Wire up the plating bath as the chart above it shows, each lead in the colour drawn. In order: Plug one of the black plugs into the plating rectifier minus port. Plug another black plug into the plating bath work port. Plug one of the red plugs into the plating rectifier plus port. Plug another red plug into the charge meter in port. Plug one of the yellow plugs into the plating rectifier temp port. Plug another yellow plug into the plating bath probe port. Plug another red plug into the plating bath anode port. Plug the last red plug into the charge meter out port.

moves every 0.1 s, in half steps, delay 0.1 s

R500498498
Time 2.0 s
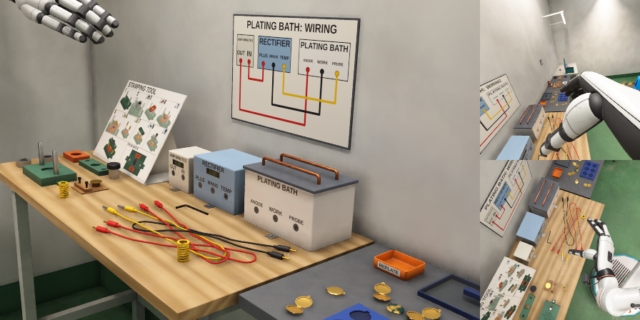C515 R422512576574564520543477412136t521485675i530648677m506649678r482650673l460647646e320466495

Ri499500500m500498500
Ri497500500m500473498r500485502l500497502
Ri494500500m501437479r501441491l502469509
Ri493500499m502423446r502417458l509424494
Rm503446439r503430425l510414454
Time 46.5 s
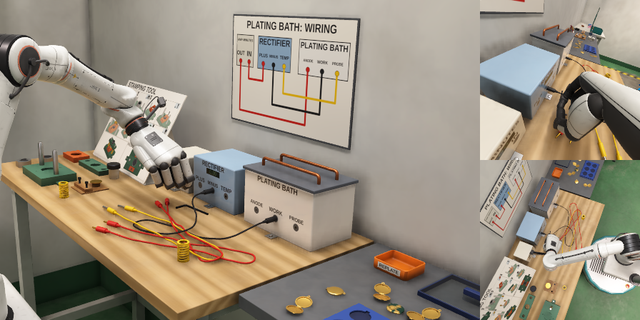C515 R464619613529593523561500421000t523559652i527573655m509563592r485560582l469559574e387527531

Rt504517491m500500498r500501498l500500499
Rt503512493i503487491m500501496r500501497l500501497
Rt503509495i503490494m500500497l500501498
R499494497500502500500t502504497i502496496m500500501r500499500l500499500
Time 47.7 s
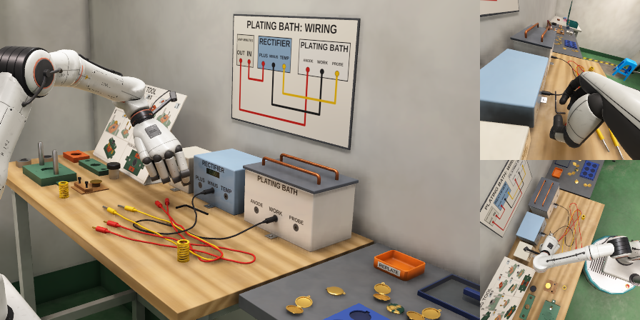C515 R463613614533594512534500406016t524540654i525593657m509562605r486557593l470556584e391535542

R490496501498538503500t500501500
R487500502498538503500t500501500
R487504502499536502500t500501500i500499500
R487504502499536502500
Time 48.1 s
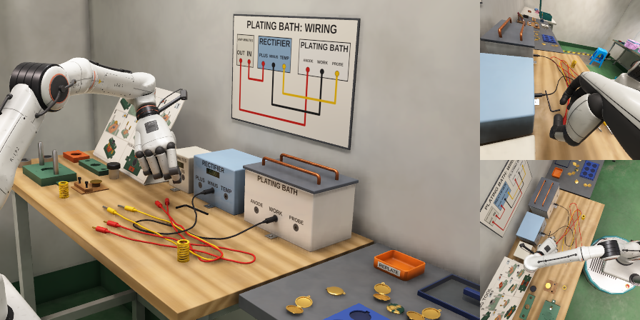C515 R460613614532595501506499400014t524541654i524592656m509562605r486557594l470556584e396545551

R488504500498536499500
R489508498499538497500t500501500
R492510497502528497500
R497506498501514498500
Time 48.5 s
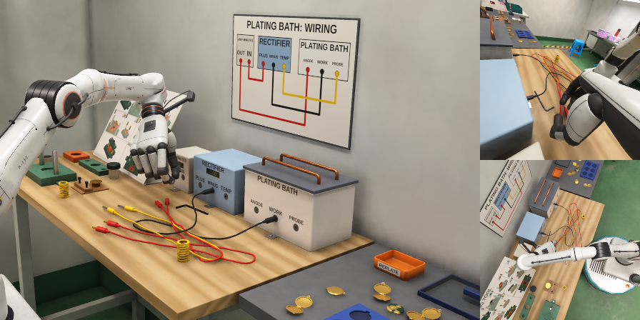C515 R458614614533594492479499402014t524542655i524592657m509562605r486557594l470556584e400554557

hold
hold
R500498496
hold
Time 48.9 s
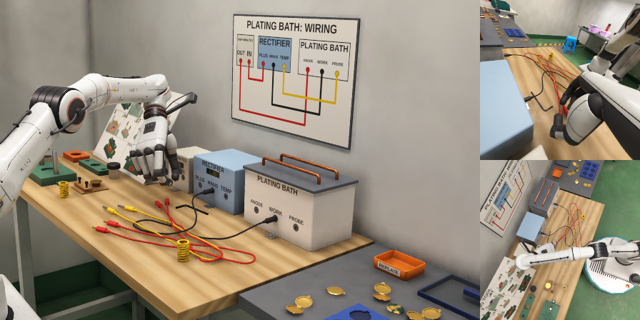C515 R457615614533594491476499403013t524542655i524592657m509562605r486557594l470556584e400555557

hold
R499494497500498500500
R499488497500496500500
R499482494502490501500
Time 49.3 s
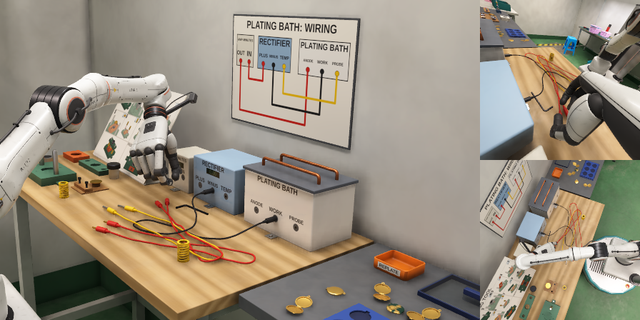C515 R458614614533594492477499403013t524542655i524592657m509562605r486557594l470556584e400554557

R498478492502482501500
R495478490502474501500
R493482489502468501500
R494490487503466502500
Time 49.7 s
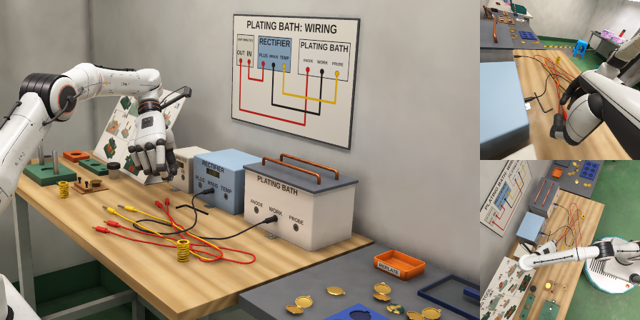C515 R457610613533594499496500400013t524542655i524592657m509562605r486557594l470556584e395544551

R492496486502464504500
R492500483501464503500
R492504483502464501500
R493508484500464500500
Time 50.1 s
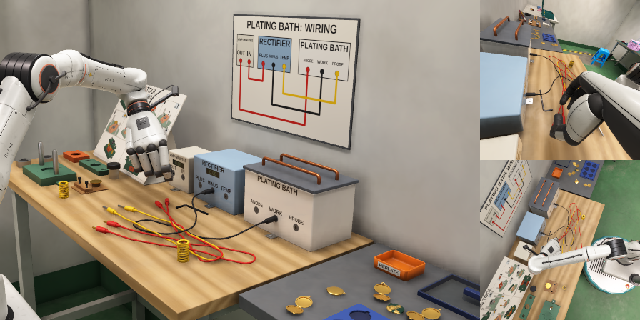C515 R455611611530595509524502403013t524542655i524592657m509562605r486557594l470556584e390533540

R495508485500464500500
R494508487501464498500
R495510485502464497500
R495510485503464495500
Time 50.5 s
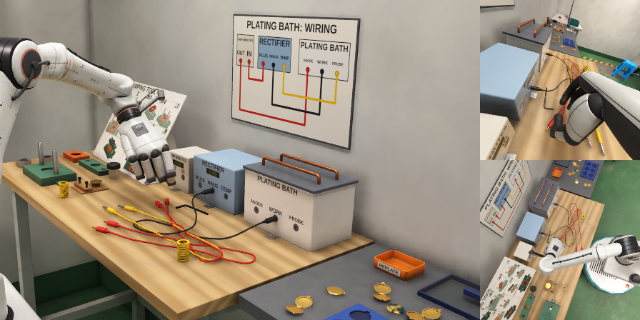C515 R454614609528595517550501413013t524542655i524592657m509562605r486557594l470556584e385526529

R497510486503464495500
R496510488505464496500
R496510488506464494500
R498510487506466494500
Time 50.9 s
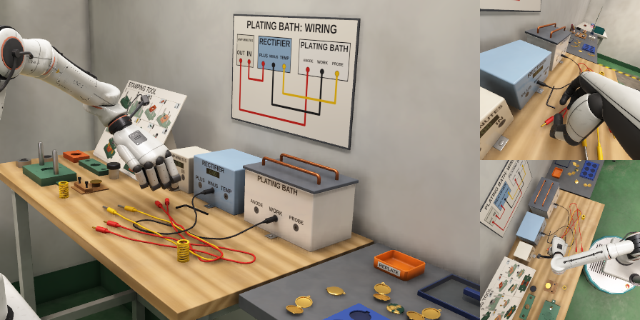C515 R453616607525593528572501430013t524542655i524592657m509562605r486557594l470556584e381520518

R500512488506466494500
R499514490505470496500
R498514492502476497500
R500512493502484497500
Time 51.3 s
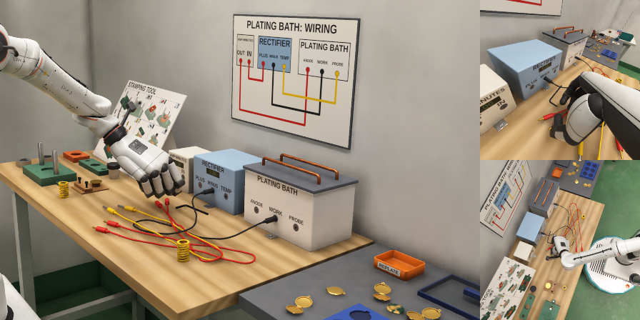C515 R452620606521591535586500449013t524542655i524592657m509562605r486557594l470556584e378517509

R500510496501492498500
hold
hold
R499498497
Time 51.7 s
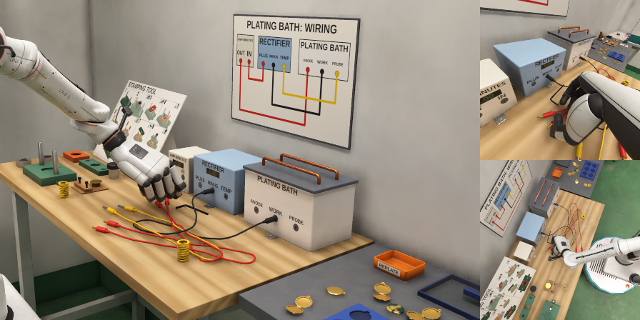C515 R452621606520591537588500452013t524542655i524592657m509562605r486557594l470556584e378517508

hold
hold
hold
R501498498
R502498497
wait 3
R503500507t500499500i500501500
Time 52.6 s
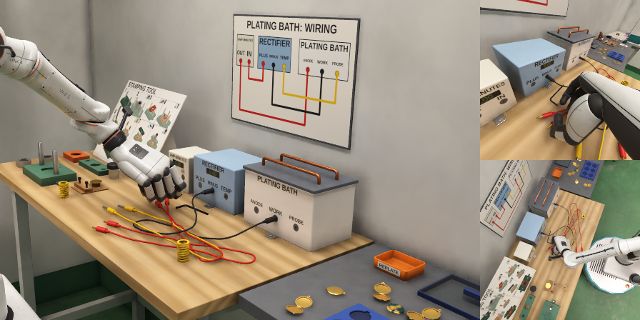C515 R452621605520591536588500452013t524542655i524592657m509562605r486557594l470556584e378517508

R507506516t501504498i501496498m500500498r500500498l500500499
R509516524t500501500i500498500m500501500r499500500l500500501
R508526526t501505498i501495498m500500499r500500499l500500499
R505528519503500499500t501511496i502490495m500500496r500501496l500501497
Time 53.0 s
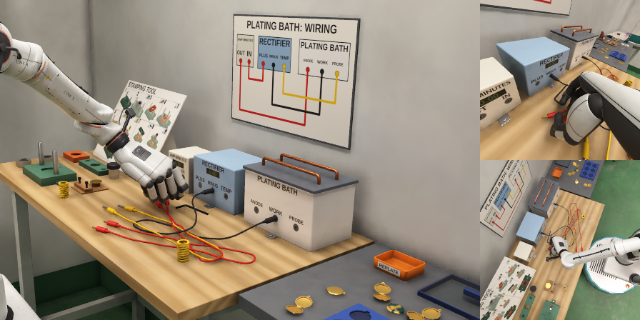C515 R454625611520591536588500452010t525545654i525590656m509562604r486557593l470556584e380519514

R501528510t500502501i500497501m500500501r500500501l501500500
R498520503t499500503i499500503r500500502
R499512502t499494503i499505503l500499502
Rt500500499i500499499m500500499r500500499l500500499
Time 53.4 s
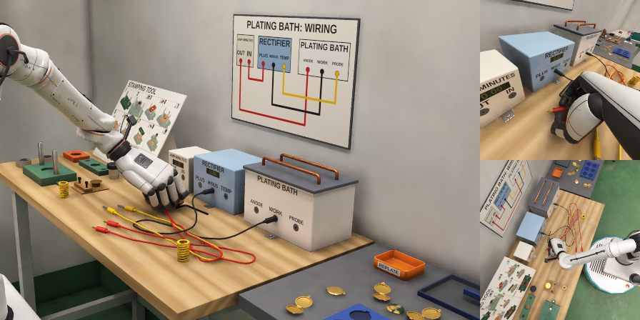C515 R454629613520591537588500452005t525548654i525587656m509562605r486557594l470556584e381520517

Rt500503498i501495498m500500497r500501497l500500497
Rt500504499m500500496r500500496
Rt500504499i500495499m500500496r500501496l500501497
R499500497t500504499i500496499
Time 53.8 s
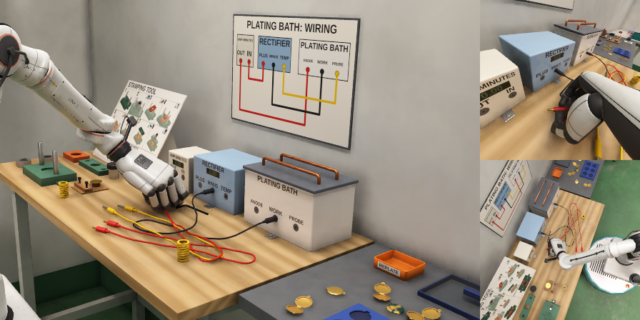C515 R454630613520591537588500452001t525550653i526583655m509562601r486557590l470556581e381520517

Rt500504499i500496499m500500498
R499498497t500505499i501495499r500500499l501500499
Rt500505498i501495498m500501498r500500498
Rt500507498i501494498m500501497r500501497l500501497
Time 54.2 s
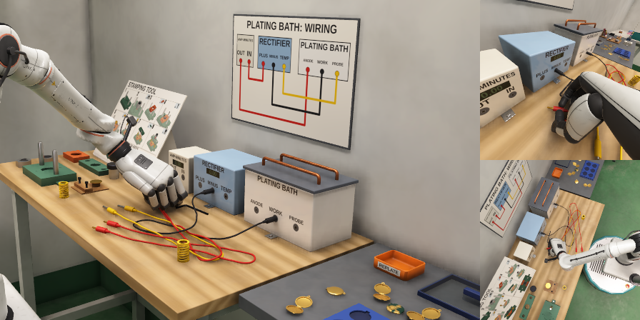C515 R454629613520591537588500452000t525552653i526581655m509562598r486558588l470557579e381520517

Rt500507497i501493497m500500496r500501496l500501497
Rt500508497m500500496r500501496l500501497
Rt501509497i502492497m500500496r499501496l500501497
Rt501509496i502491496m500501497l500501497
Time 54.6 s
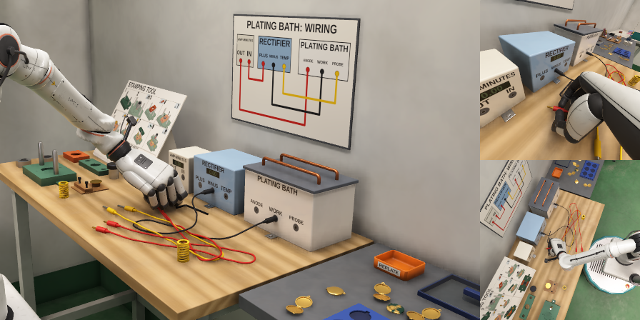C515 R454629613520591537588500452000t525553653i526580655m509562593r486559583l469558575e381520517

Rt501510496i502490496m500501497r499501497
R501498498t500511495i501489495
R501492498m500501500r500501500l501500500
R501484498499504502500t501513494i502488494m500500501
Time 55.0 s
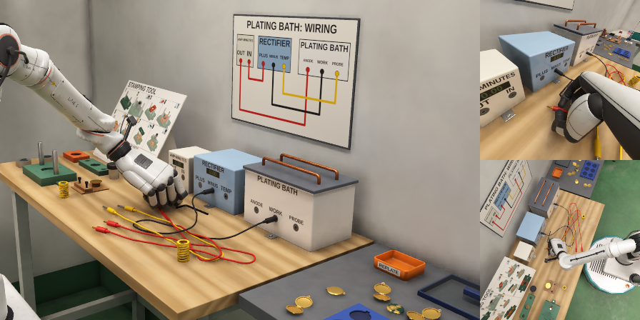C515 R454629612520591537588500452000t525553654i526580656m509563591r485560581l469559573e381520517

R500470500496510502500i502487494l501500501
R502460501493516503500t501514493
R507454500493524503500i503486493
R515454498495530504500t501515492i503486492
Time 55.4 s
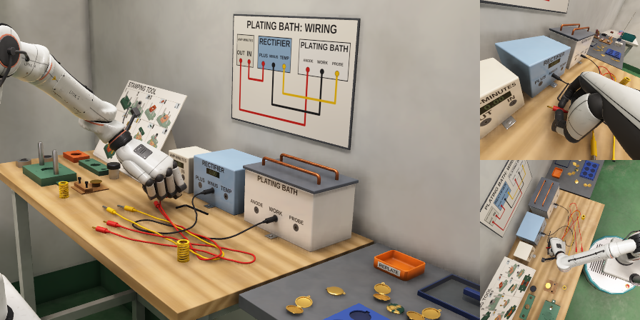C515 R455621612522592531581500441000t525553654i526580656m509563591r486560582l469559574e382520519

R524466499497532505500t501516492i503485492m500500501
R532482501499532502500r500500501
R532498501498528499500t502517491i503484491
R529508502499522497500
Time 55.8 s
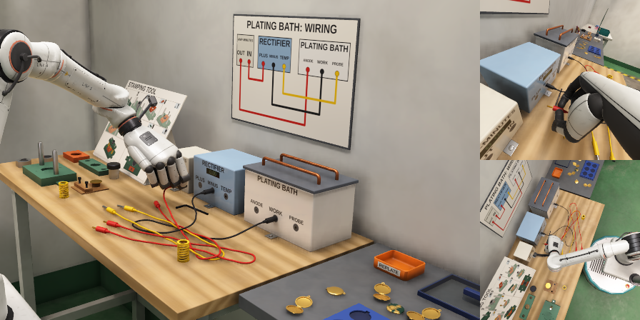C515 R461617612527593524565500424000t525553654i527580656m509563592r486560582l469559574e385524527

R520512503502512497500
R512510503501506498500t502518490i502483489r500500499
hold
Rt502519489i503482489m500500499
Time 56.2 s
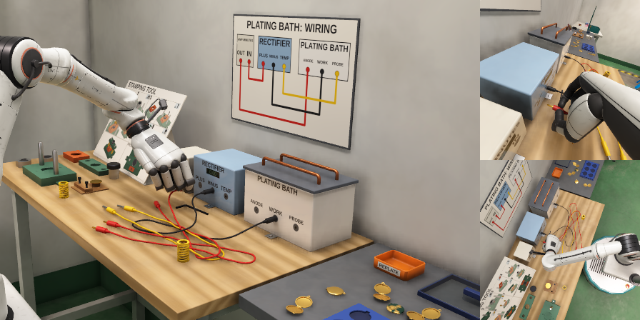C515 R464619613529593522561500420000t525554654i526579656m509563592r486560582l469559574e387527531

hold
Rt502520489i503481488l500500499
hold
Rt504521488i498480487m500500499r500501499
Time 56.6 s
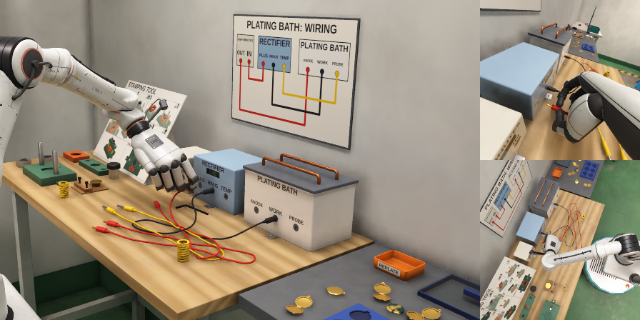C515 R464619613530593522561500421000t524554654i531579656m509563591r486560582l469559574e387527531

hold
Rt505522487i501479486r500501498
hold
Rt506523487i503478486m500501499l500501499
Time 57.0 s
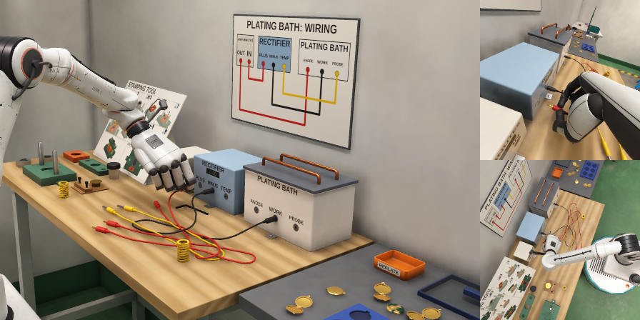C515 R464619613530593522561500421000t524554654i526579656m509563591r486561580l469559573e387527531

hold
hold
hold
hold
hold
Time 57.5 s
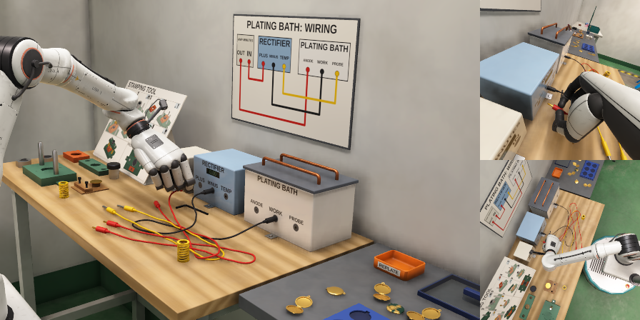C515 R464619613530593522561500421000t524554654i526579656m509564590r486561580l468560572e387527531

R503498499497498505500
R508498503494496510500
R509498505493494512500
R509496505490494513500
R508496503490494513500
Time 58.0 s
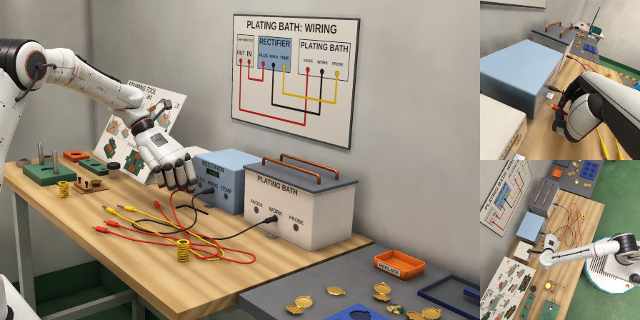C515 R465619614522596518563500423000t524554654i526579656m509564590r486561580l468560572e390529534

R508498503491494511500
R507498504496496507500
R507498504
R506496501
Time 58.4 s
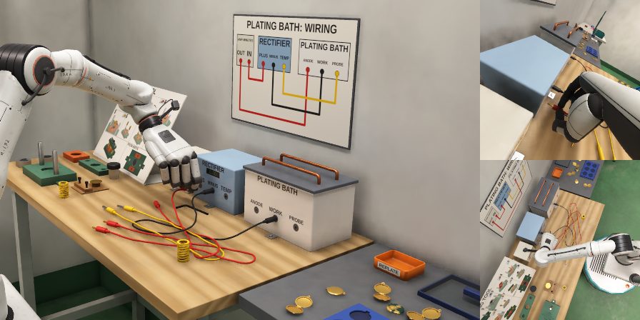C515 R467620615515598514566500425000t524554654i526579656m509564590r486561580l468560572e392531536

R506498501
R507498504
R509498505
R510498506
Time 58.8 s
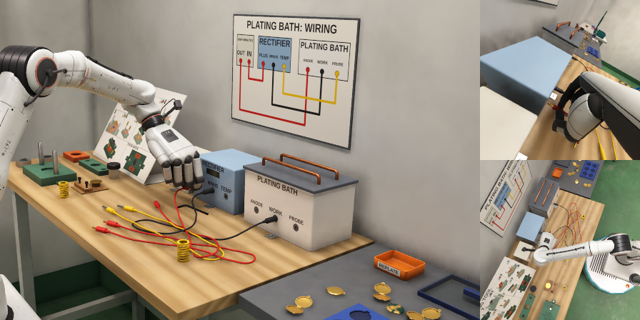C515 R468619616515598514566501425000t524554654i526579656m509564590r486561580l468560572e393532537

R512498507
R510498504
hold
hold
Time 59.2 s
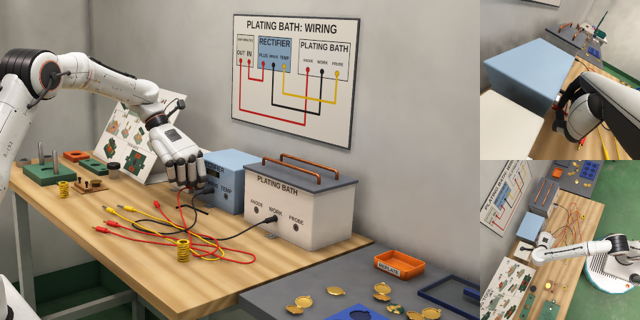C515 R470619618515598514566501425000t524554654i526579656m509564590r486561580l468560572e394533539

hold
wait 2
R504498500
R507498504t504518490i503483490
Rt502506497i501494497
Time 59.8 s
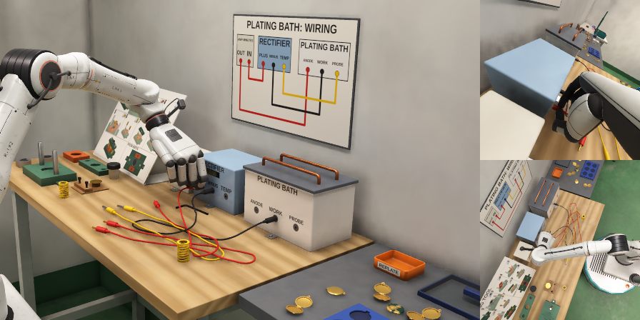C515 R471619618515598514566501425000t524554654i526579656m509564590r486561580l468560572e394534539

R503498499t500499500i499500500
R501498498t500498500i499501500
R496498495t500498500i499502500
R491500492502502497500t500498500i499503500
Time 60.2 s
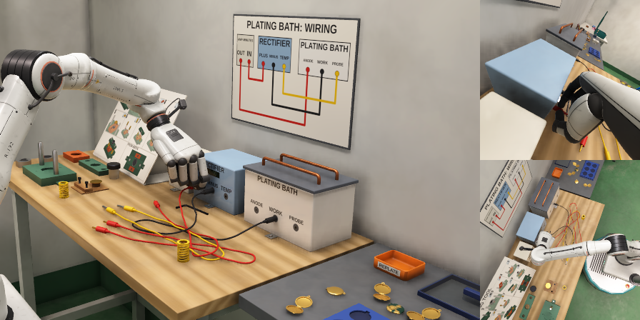C515 R471619618515598514566501425000t524552654i527580656m509564590r486561580l468560572e394534539

R487500490507504493500t500497500i499503500
R483500485511506486500
R483500482513508482500t501504500i500497500m500498516r500496514l502496512
R483502485511508486500t500506500i500495500
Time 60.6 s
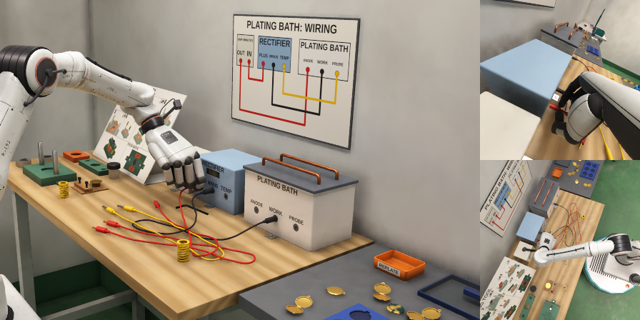C515 R468620616523595519563500422003t524549654i526583656m509564590r486561580l468559573e390530534

R487500490508506491500
Rt500504500i501495500
R499498497i500495500
R503500499t500503500i500495500
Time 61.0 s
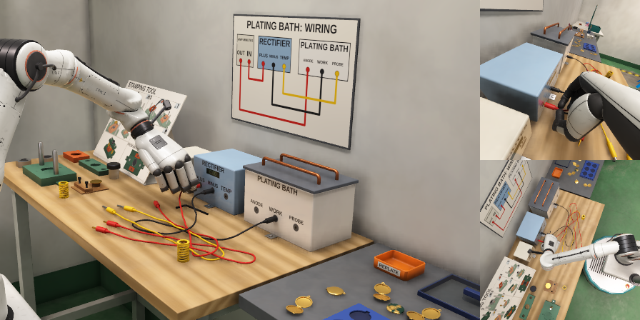C515 R467620615530593523560500420000t524556654i526578657m509562605r486557594l470556584e389528533

R503498499t500499500i500499500
R503496499t501503498i501496497m499500499r500500499l500500499
R504494500t501504498i501495497m500500497r500500498l500500498
R508494503r500501497
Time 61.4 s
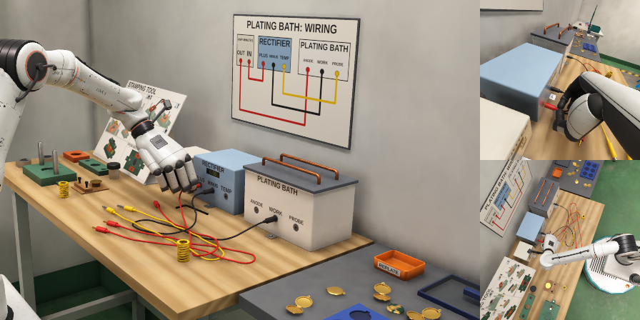C515 R467620615530593523560500420000t524556654i526576657m509562605r486557593l470556584e389528533

R510496506m500500497l500500498
R516498512
R521498515r500500499
R521498515
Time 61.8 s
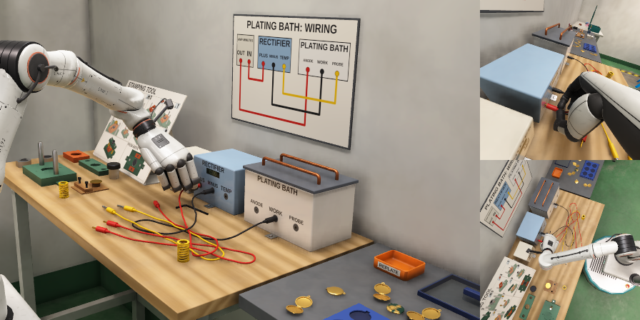C515 R468619617529593523560500420000t523556654i526576657m509562601r486558590l469556582e390530535

R521498515501498498500t502505498i501494498m500500499r500500499l501501499
hold
Rt502506497i501493497m500500498r500500498l501501498
hold
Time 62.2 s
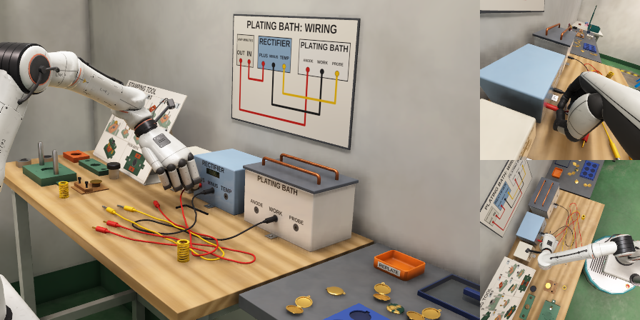C515 R469619617530593523560500420000t523556654i526577656m509562600r486558589l470557580e390530535

Rt503507497i502492497m500500498l500500499
Rt503508497i502491496r499501499l500500499
R514498508m500500498r499501498
R506498501t503509496i502490496m500500497r500501497l500501498
R500498496i502489495m500500496r500501496l500501497
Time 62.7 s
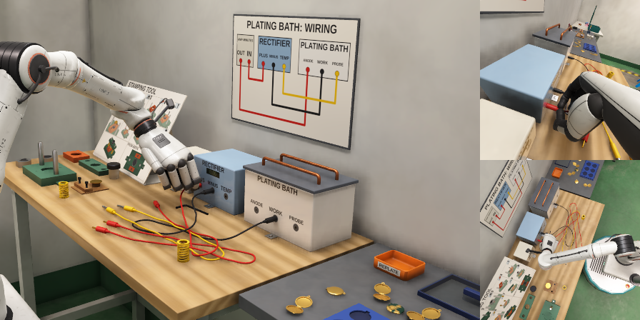C515 R468619617530593523560500420000t523556654i527577657m509563597r486558586l469557578e390529534

R494500491i501490495
R492500490t502504497i501496497m500500501r500499500l501499500
R494498491t501502499i500499499m500500503r500500504l501497504
R494498491t500493500i499509500m500497507r500500506l500499504
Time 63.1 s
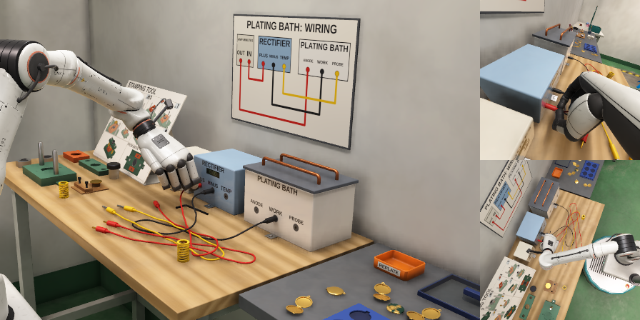C515 R468619616530593523561500420000t525556654i527576656m509562596r486558586l470556578e389529533

R492496490t500486501i498516500m500497506r500499504l500499503
R490494489t499487500m499499505r500500503l500500502
R490492489i499507500m499501503r500500503l501500502
R491492492r500500503l501500503
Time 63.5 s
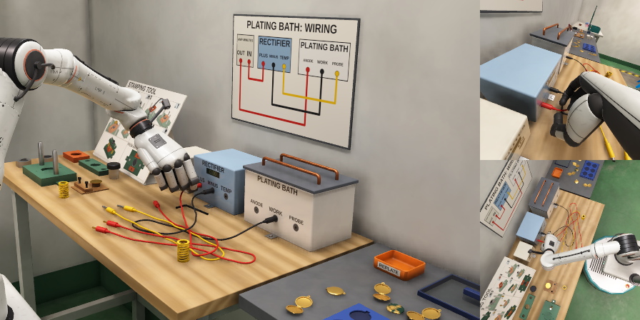C515 R466619614530593523561500420012t524543655i525591656m509560603r486558591l469556582e388527531

R493494493i500499500m500501502
Rt500501500m500501502r500499502l500500502
hold
R499498497
hold
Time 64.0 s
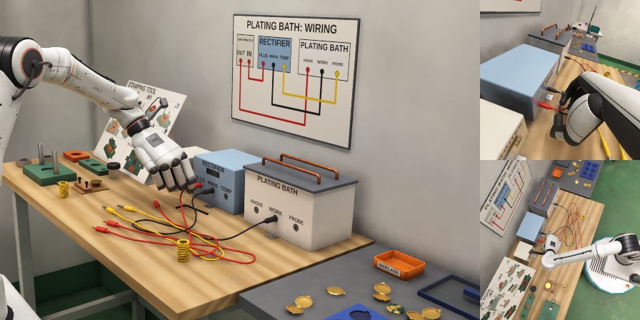C515 R465618613530593523561500420012t524543654i525591656m509561605r486557594l469556584e387527531

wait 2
R499492497500498500500
R500484496500496500500
R499478494499488502500
R496474491498480503500
R494474487497474505500
